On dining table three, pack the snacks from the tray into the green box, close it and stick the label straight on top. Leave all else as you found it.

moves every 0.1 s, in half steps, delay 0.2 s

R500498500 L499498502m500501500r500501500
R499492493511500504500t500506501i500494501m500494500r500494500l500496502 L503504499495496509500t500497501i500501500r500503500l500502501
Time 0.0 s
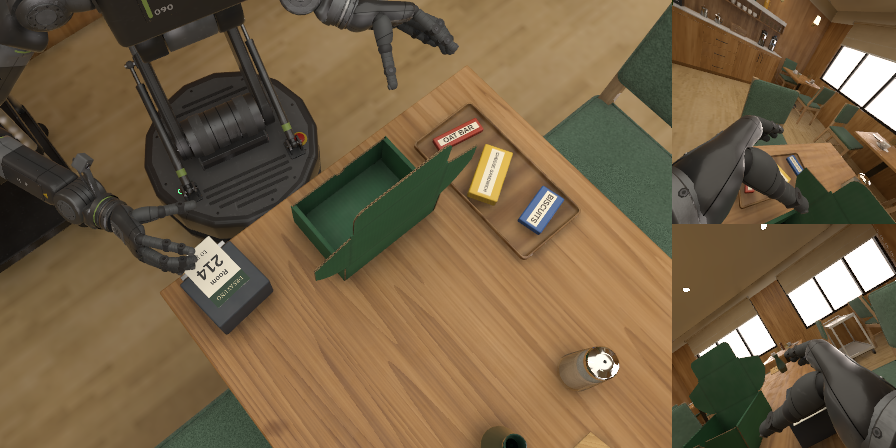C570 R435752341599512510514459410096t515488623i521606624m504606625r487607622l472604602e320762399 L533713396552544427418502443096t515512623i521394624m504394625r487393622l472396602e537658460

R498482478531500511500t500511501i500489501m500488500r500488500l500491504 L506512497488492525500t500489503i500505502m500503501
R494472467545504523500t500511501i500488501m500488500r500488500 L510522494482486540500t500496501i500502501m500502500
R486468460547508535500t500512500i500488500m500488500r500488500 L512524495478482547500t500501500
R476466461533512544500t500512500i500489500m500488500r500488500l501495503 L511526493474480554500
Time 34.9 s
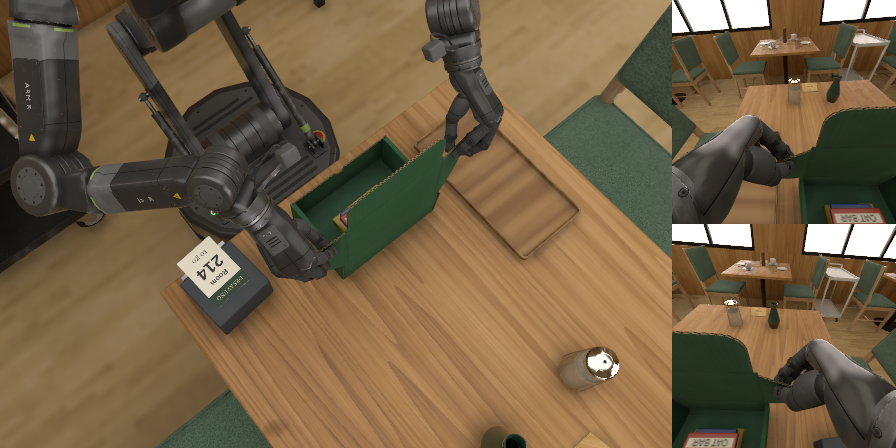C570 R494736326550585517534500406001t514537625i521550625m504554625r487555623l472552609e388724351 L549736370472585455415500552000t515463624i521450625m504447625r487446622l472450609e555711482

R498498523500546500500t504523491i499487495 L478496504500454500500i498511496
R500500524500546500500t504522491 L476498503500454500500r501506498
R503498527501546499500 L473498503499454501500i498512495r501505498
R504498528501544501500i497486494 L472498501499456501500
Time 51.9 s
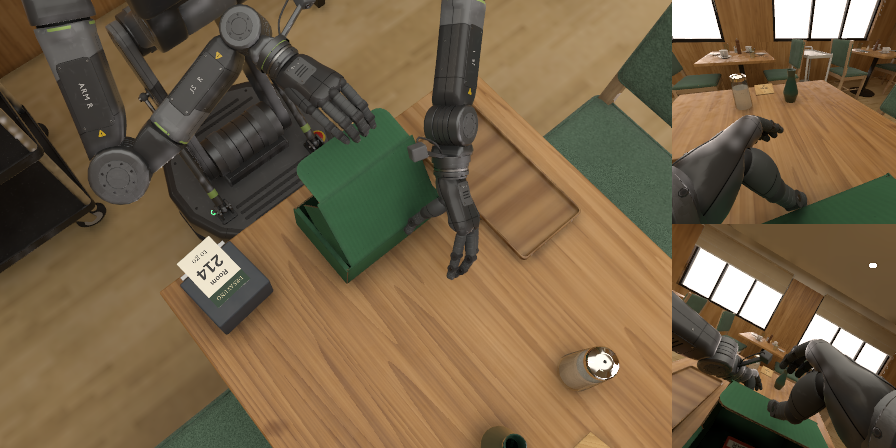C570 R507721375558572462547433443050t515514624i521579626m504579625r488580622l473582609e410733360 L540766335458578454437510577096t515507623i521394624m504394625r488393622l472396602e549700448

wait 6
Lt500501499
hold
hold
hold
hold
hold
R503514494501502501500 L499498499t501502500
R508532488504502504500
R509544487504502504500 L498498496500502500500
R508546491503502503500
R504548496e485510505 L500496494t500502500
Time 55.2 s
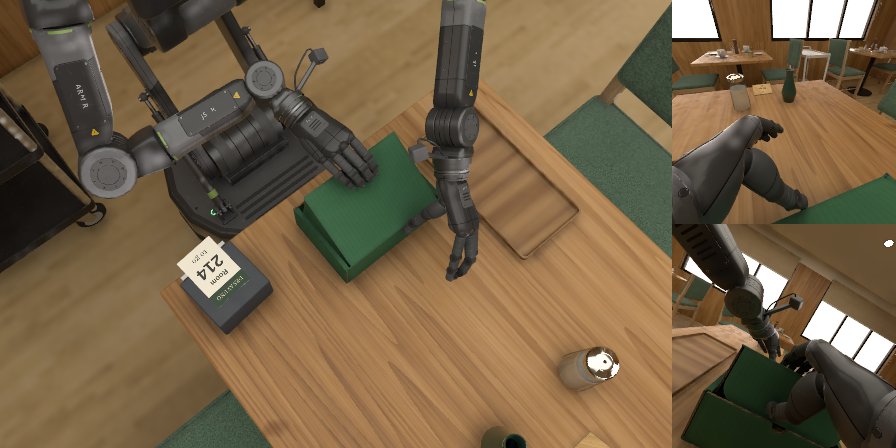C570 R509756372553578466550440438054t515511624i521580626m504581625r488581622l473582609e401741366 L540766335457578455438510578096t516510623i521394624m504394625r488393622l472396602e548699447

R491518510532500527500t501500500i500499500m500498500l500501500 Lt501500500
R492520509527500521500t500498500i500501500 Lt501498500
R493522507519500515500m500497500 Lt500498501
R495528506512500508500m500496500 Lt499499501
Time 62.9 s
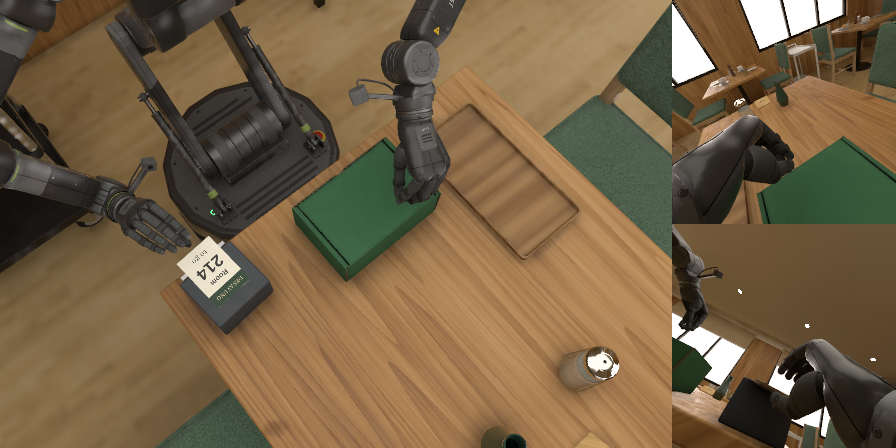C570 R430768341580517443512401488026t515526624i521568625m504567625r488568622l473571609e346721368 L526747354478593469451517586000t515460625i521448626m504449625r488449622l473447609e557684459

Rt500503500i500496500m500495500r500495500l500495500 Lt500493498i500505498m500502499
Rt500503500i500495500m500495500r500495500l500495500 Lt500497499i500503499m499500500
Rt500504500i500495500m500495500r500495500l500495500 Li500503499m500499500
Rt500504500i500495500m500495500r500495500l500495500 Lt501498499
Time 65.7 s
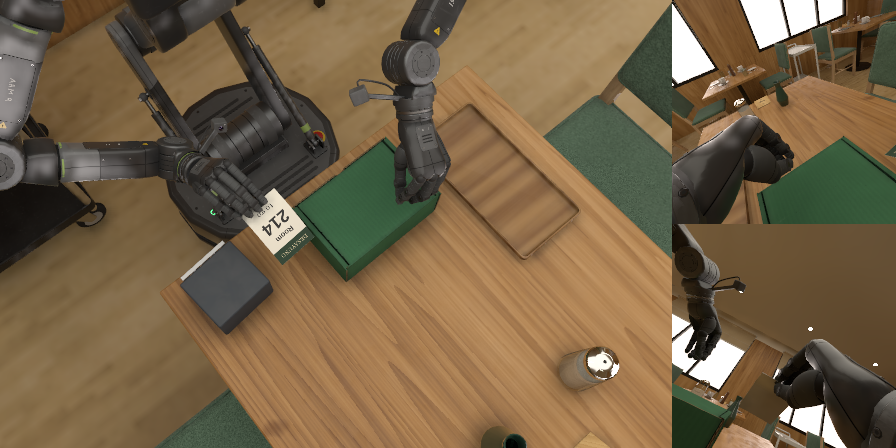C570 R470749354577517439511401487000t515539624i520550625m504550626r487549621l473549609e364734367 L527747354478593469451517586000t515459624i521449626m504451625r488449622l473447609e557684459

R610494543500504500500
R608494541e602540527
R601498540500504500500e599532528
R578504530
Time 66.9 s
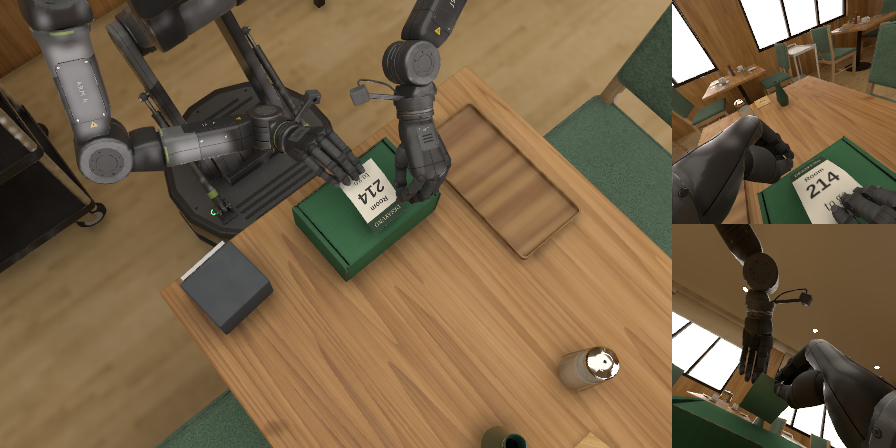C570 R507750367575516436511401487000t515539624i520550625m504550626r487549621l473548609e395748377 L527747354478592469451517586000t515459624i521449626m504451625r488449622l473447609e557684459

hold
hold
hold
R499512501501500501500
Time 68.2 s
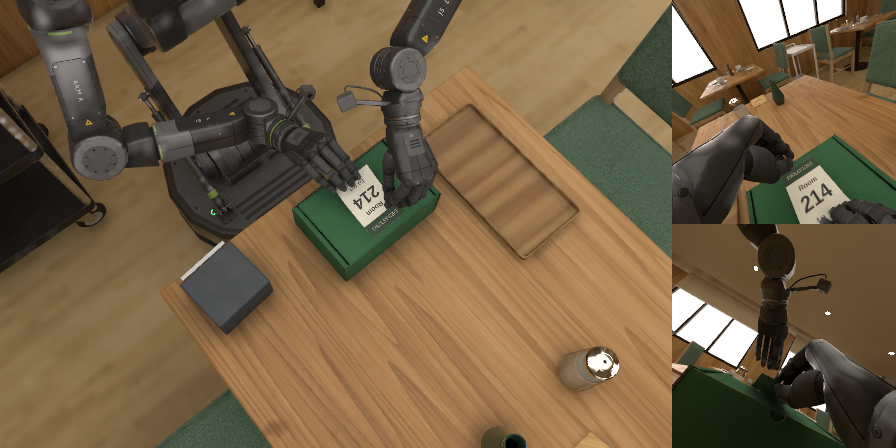C570 R505759368571537440524407472000t515539624i520550625m504550626r487549621l473548609e391750380 L520751353478592469451517586000t515459624i521449626m504451625r488449622l473447609e555688455

L487534499
L496532502
L499534501
L497532503
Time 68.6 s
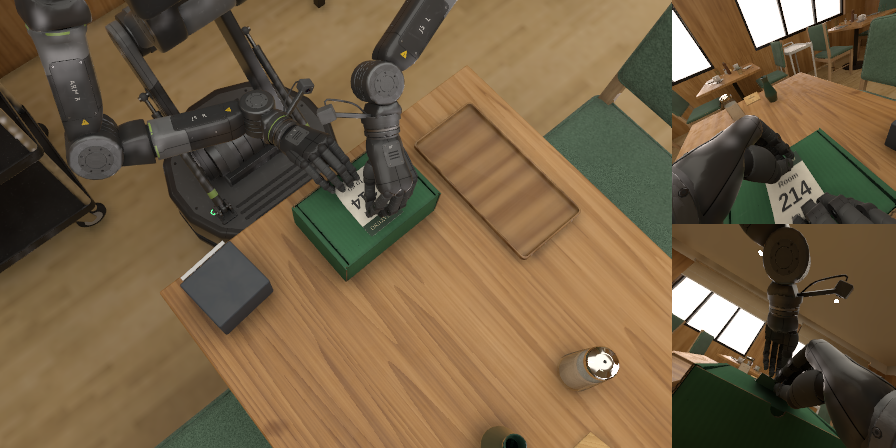C570 R505761369569545443529411465000t515539624i520550625m504550626r487549621l473548609e390750380 L514759352478593469451517586000t515459624i521449626m504451625r488449622l473447609e552695452

L499520501
hold
hold
R500496500t501509497i500495498m500496498
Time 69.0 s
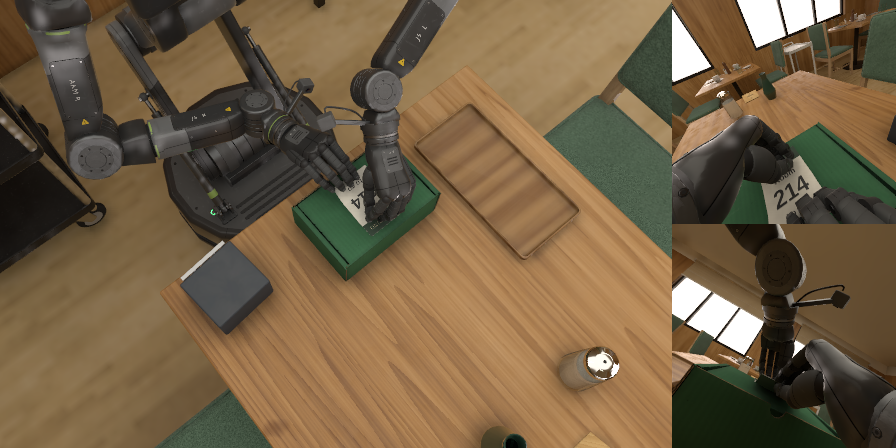C570 R505760369569545443529411465000t515539624i520550625m504550626r487549621l473548609e390750380 L514762351479592468452518586000t515459624i521449626m504451625r488451621l473447609e552698452

Rt500503499i500498499m500499499
R500494500t500499500i500501500m500501500r500501500l500501500
Rt500499500i500501500m500501500r500502500l500502500
R499494499t500498500i500502500m500502500r500503500l500503500
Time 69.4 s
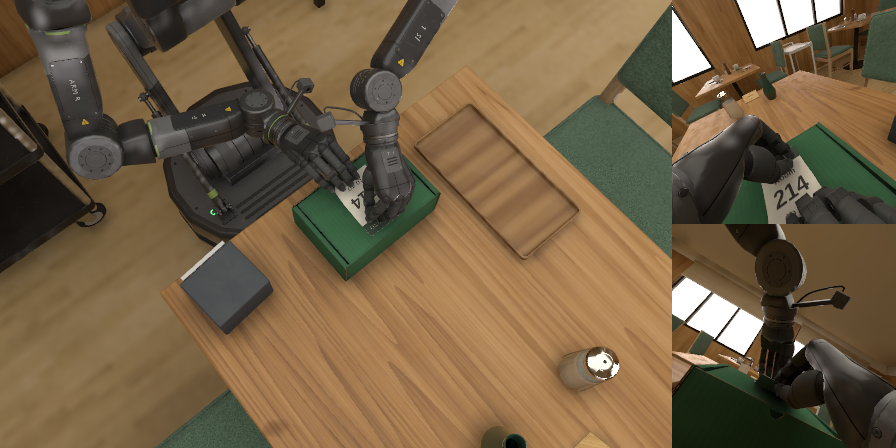C570 R505760369569544443529411465000t515539624i521550625m504550626r487549621l473549609e390750380 L514762351479593468452518586000t515459624i521449626m504451625r488451621l473447609e552698452

Rt500497500i500503500m500503500r500503500l500503500
R499496501t500494500i500508500m500507500r500507500l499507500
R497498503t500489499i500512500m500512499r500511500l499511500
R496498504t500490499i500509500m500510499r500511501
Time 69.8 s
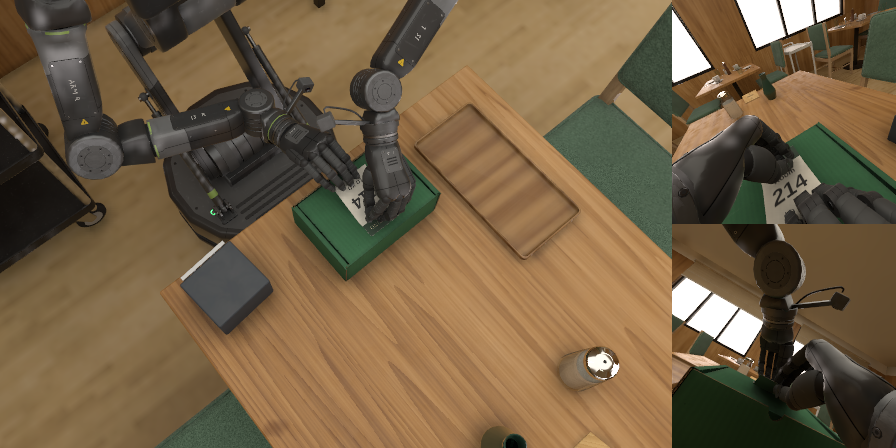C570 R505759369569544443529411465002t515536625i521553625m504553626r488552621l473552609e390750380 L514762351479593468452518586000t515459624i521449626m504451625r488451621l473447609e552698452

R495498506t500492499m500506500l500507500 Lr499498501
Rl500506500
Rr500501500l500504500
R496498504t500500499 L499510504
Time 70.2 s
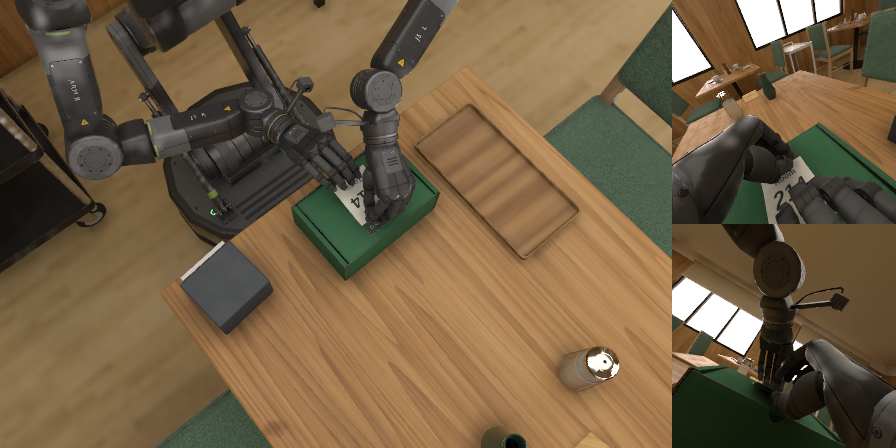C570 R505759369569544443529411465024t515524624i521563625m504564625r487563622l473563609e390750380 L514762351479593468452518586000t515459624i521449626m504451625r488452619l473447609e552698452

Rt500501500
Rt500502500
R496498504t500503500
Rt500503500
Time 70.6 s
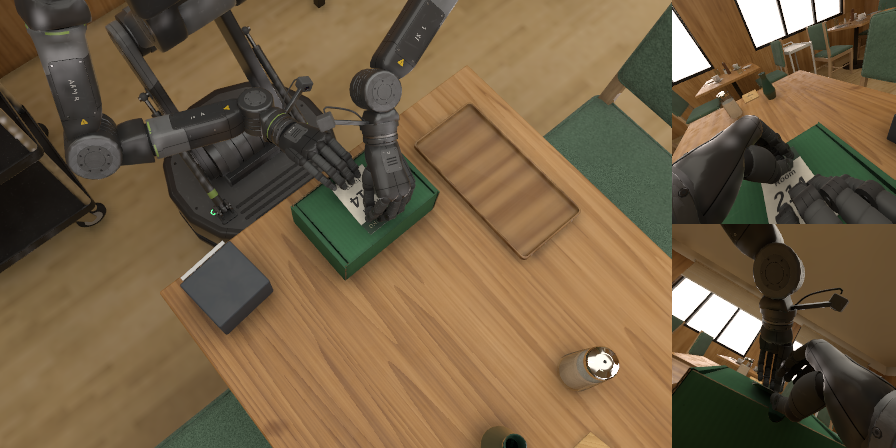C570 R504759369569544443529411465025t515524624i521563625m504564626r487564622l473566609e389750380 L514762352479593468452518586000t515459624i521449626m504451625r488453619l473447609e552698452

hold
Rt500502501
Rt500502501
R499500501
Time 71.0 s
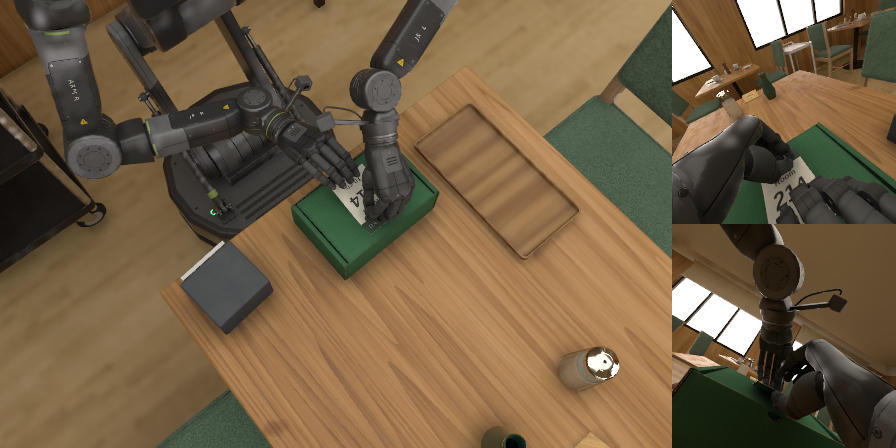C570 R504759370569544443529411465022t515527624i521563625m504564626r487564622l473566609e389750380 L514762352479593468452518586000t515459624i521449626m504451625r488453619l473447609e552698452

R497500503
R492498509
R487496518
R481496524
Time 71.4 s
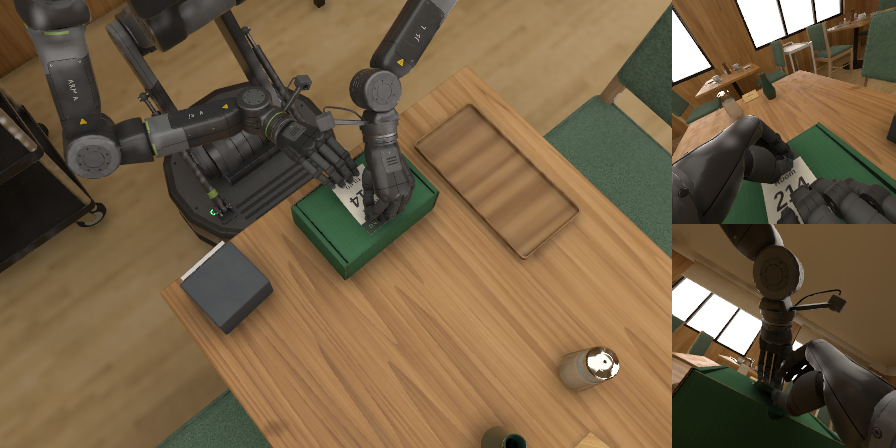C570 R504759370569544443529411465020t515528625i521563625m504564626r487564622l473566609e389750381 L514762352479592468452518586000t515459624i521449626m504451625r488453619l473447609e552698452

R481496521
R489498512t500502499
hold
hold
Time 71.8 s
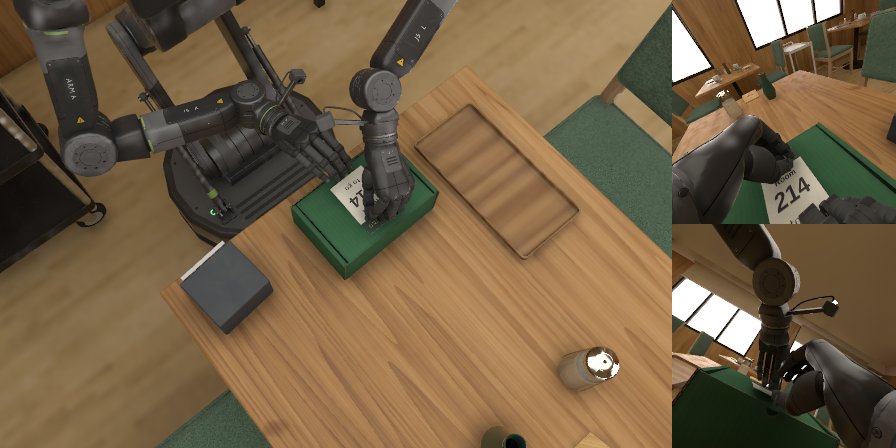C570 R500759374569544443529411465020t515528625i521563625m504564626r487564622l473566609e386750382 L514762352479592468452518586000t515459624i521449626m504451625r488452619l473447609e552698452

hold
hold
hold
R503498500
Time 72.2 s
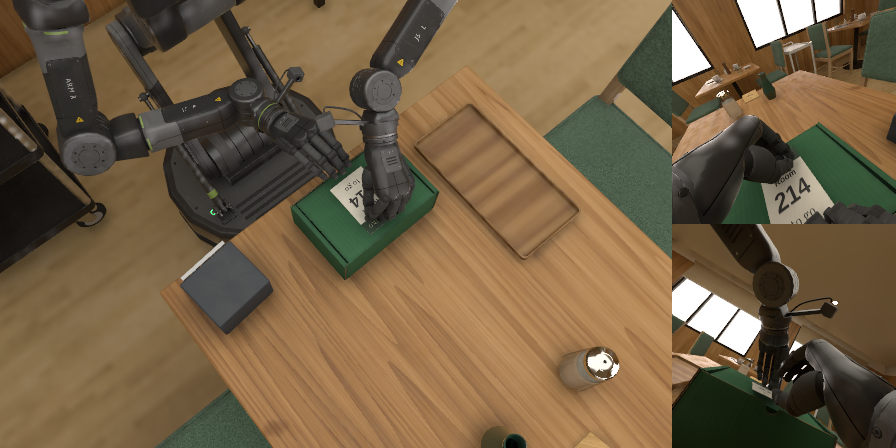C570 R500759374569544443529411465018t515530624i521563625m504564626r487564622l473566609e386750382 L514762352479592468452518586000t515459624i521449626m504451625r488453619l473447609e552698452

hold
R503500500
R501500499
hold
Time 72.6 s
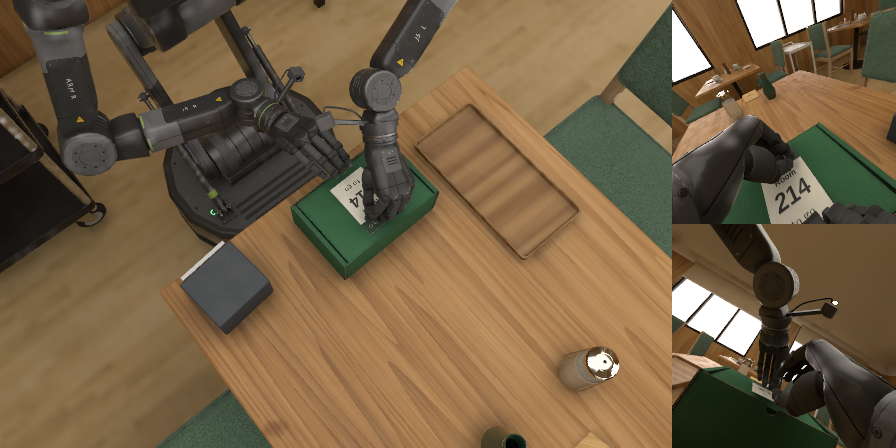C570 R500759374569544443529411465018t515530624i521563625m504564626r487564622l473566609e386750382 L514762352479592468452518586000t515459624i521449626m504451625r488452619l473447609e552698452

hold
R473490497t500494500i500507500m500506499r500506500l500506500 L499488504e506484503
R444482493t500488500i500512500m500511499r500510500l500511500 L493468510
R417474482t500483500i500517500m500515500r500512500l500515500e422468467 L477464528
R405472471t500484500i500516500m500515500r500516500l500515500 L456476549
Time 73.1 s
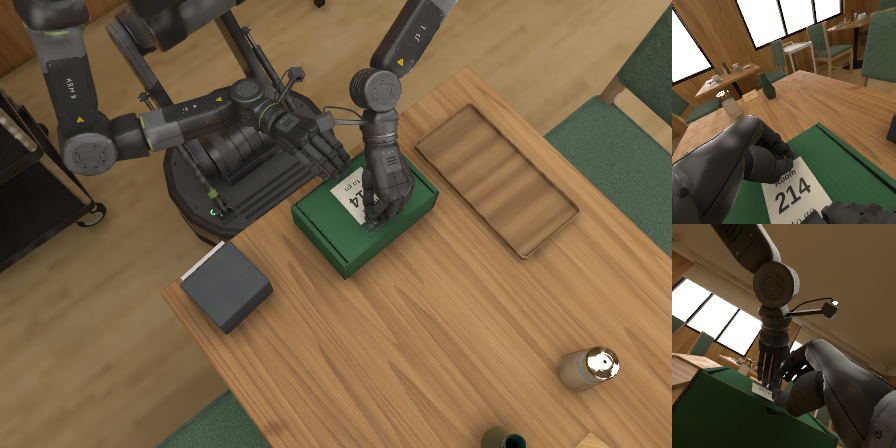C570 R498758374569545443529411465024t515528624i521566625m504567625r487567622l473569609e382749381 L514762352479593469451518586000t515459624i521449626m504451625r488450621l473447609e552696452

R397472456 L445490564
R398472446m500506500l500505500 L442496564e505514521
R399472439 L453506555e501516514
R404476440 L464516540e499518510
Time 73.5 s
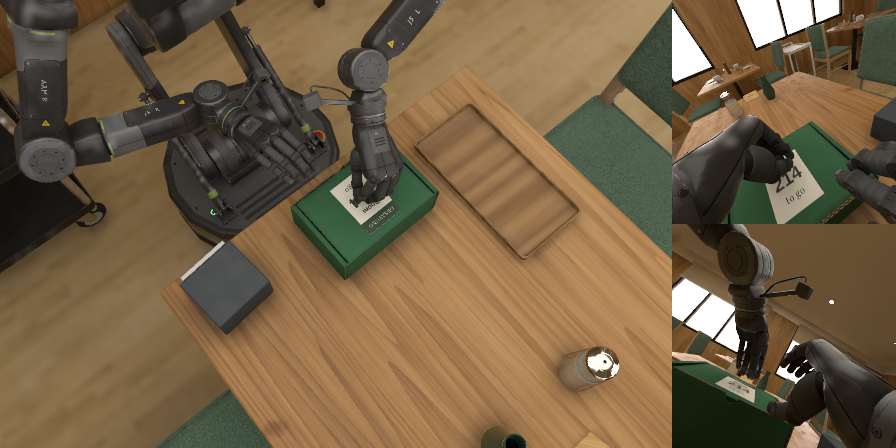C570 R482754369569545443529411465056t515511624i521583625m504582625r487582622l472585610e369743376 L507757360478592469451518586000t515459624i521449626m504451625r487449621l473447609e554696455

R420480449 L480530525e496522504
R442484463 L492534512e494522503
R469490480 L500524503
L504508498
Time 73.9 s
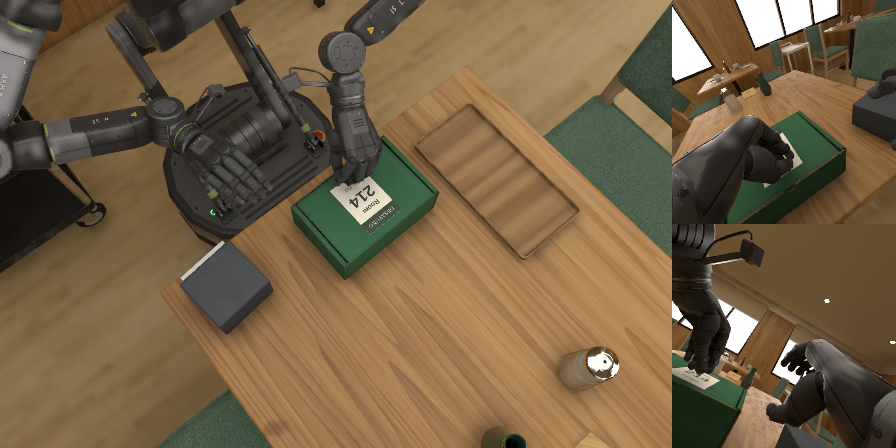C570 R462749357569545444529411465060t515509624i521584625m504584625r487585622l472587610e349725368 L499761369479592469451518586000t515459624i521449626m504451625r487449621l473447609e553701458

L512502487
R501500501499500501500 L523502475
L534502463
L536500460
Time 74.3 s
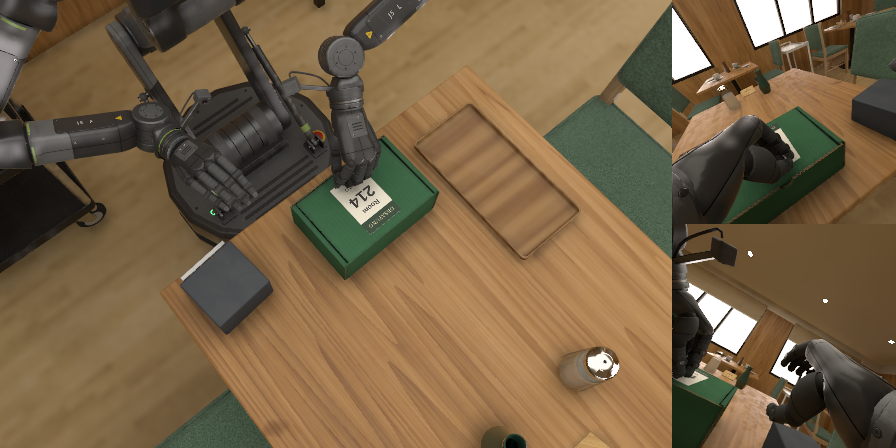C570 R459748355569544443529411465060t515509624i521584625m504584625r487585622l472587610e348723368 L501763367478593469451518586000t515459624i521449626m504451625r488452620l473447609e553701457

L538500458e498486485
L538500461e498482482
L538502461
L536502460
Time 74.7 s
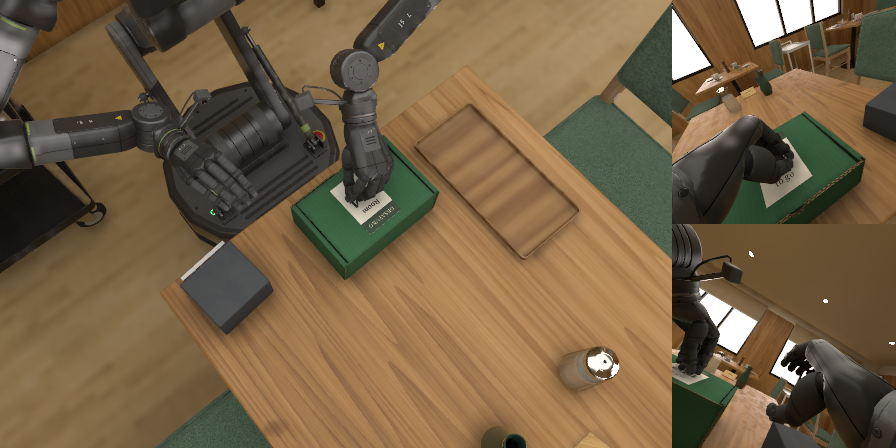C570 R459748355569545443529411466060t515509624i521584625m504584625r487585622l472587610e348723368 L506763360478593469451517586000t515459624i521449626m504451625r488453619l473447609e553699455

L534502463
L532502467
L522502479
hold
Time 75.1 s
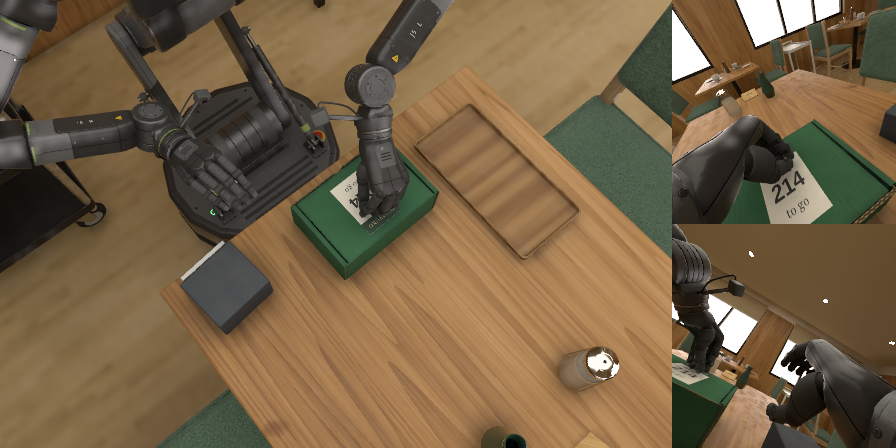C570 R459748355569545443529411465060t515509624i521584625m504584625r487585622l472587610e348723368 L513763352478593469451517586000t515459624i521449626m504452625r488453619l473447609e552697451

hold
hold
L503476500t501500500i499500500m500496501r499493503l499498501
L507450504t500513501i501487501m500485502r498481504l496486502e512464505
L522434523497498500500t500527501i500472501m499474502r499472502l499474501e524456530
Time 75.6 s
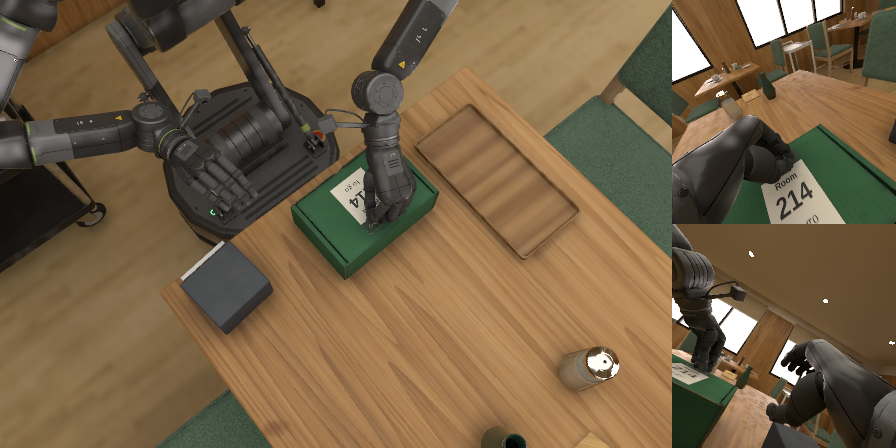C570 R459748355569545443529411465060t515509624i521584625m504584625r487585622l472587610e348723368 L514762350479593469451518586000t515459624i521449626m504451625r488453619l473447609e551696451

L539444549496496502500t500530500i500473500m500473500r500472500l500475500e533464559
L559462575494492500500i499483499m500483499r501481499l501483499e537480587
L571476588493492502500i500490498m501488498r501489499l502489498e535488604
L578486595493490499500i500494499m500493499e530494616
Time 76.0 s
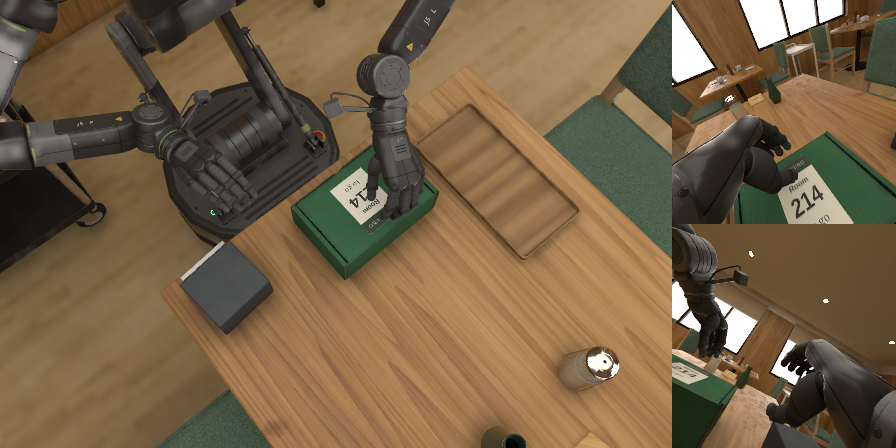C570 R459748355569545443529411465060t515509624i521584625m504584625r487585622l472587610e348723368 L520752356479592467450519584046t515485625i521423627m503424626r487422622l471421611e557689460

L577488594492490500500e522494619
L577488594494490500500
L574490594494492500500
L575488592494492500500
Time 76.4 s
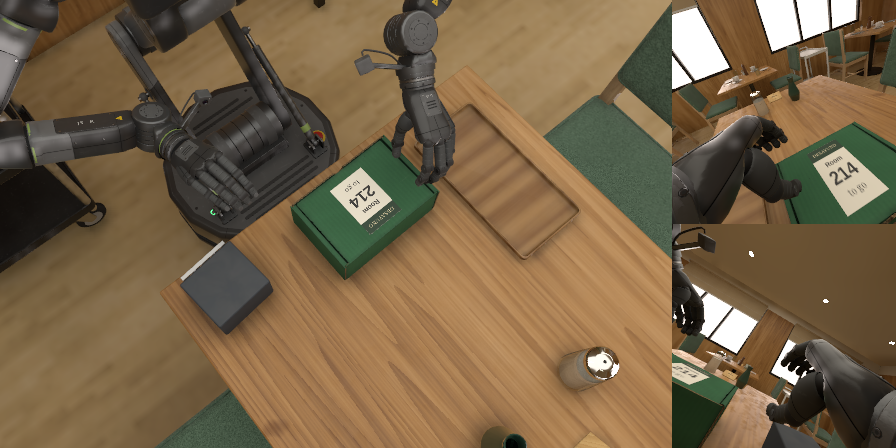C570 R459748355569545443529411466060t515509624i521584625m504584625r487585622l472587610e348723368 L535749374482590461444523579060t515491624i521416625m504416625r488415622l473413609e562688483

L571490588493492499500
L559492572494492500500e486488584
L539494549496494502500e489486557
L520496523
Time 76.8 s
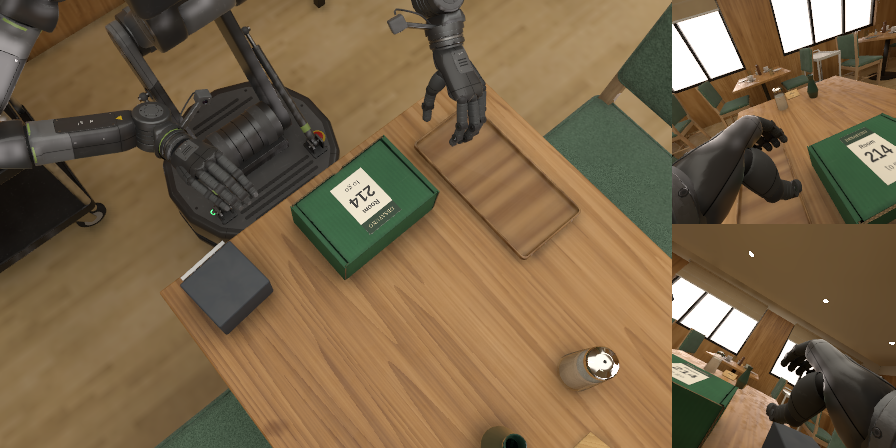C570 R459748355569545443529411466060t515509624i521584625m504584625r487585622l472587610e348723368 L549747391484588456440527575061t515491624i521416625m504415625r488415622l473413609e560686505

hold
R500500497 L501500499
hold
hold
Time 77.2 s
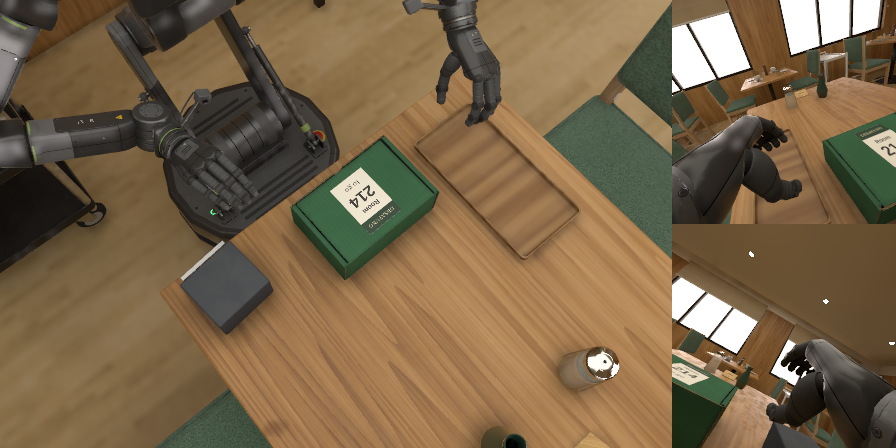C570 R459748355569545443529411466060t515509624i521584625m504584625r487585622l472587610e348723368 L553746396484588454438527574061t515491624i521416625m504415625r488415622l473413609e560685508

hold
hold
L498500496
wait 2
L500498500
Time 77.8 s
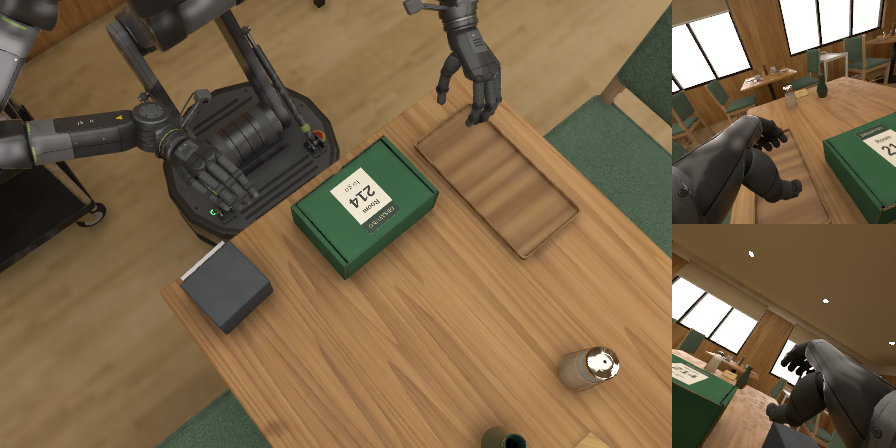C570 R459748355569545443529411466060t515509624i521584625m504584625r487585622l472587610e348723368 L553746395484588454438527574061t515491624i521416625m504415625r488415622l473413609e560685508

hold
hold
hold
hold
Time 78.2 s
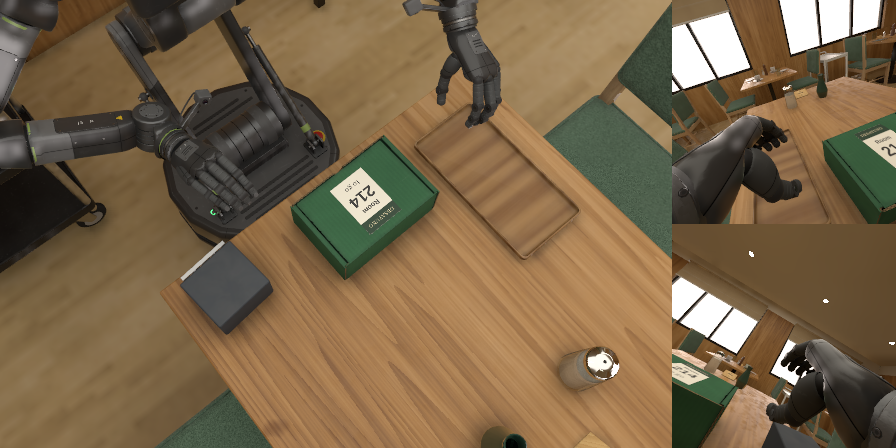C570 R459748355569545443529411466060t515509624i521584625m504584625r487585622l472587610e348723368 L553746395484588454438527574061t515491624i521416625m504415625r488415622l473413609e560685508

hold
hold
hold
hold
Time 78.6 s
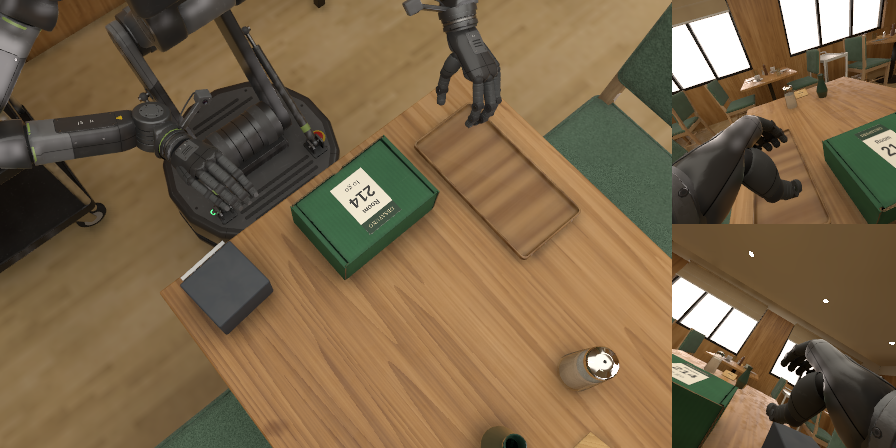C570 R459748355569545443529411466060t515509624i521584625m504584625r487585622l472587610e348723368 L553746395484588454438527574061t515491624i521416625m504415625r488415622l473413609e560685508

done
